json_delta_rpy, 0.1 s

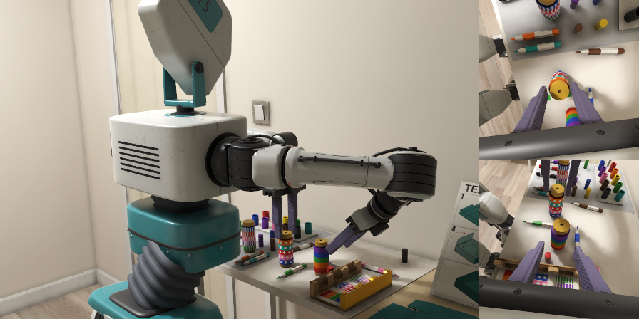R 415 -183 100, 0 71 -71, 100 0 0, 58. L 392 -8 104, -1 0 -100, 100 -2 -1, 46. Base. Camera -676 -1018 618, 65 73 -20, 74 -67 -4

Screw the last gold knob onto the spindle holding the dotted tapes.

{"left": {"rotation": {"roll": 0.1, "pitch": -0.2, "yaw": 11.5}}}
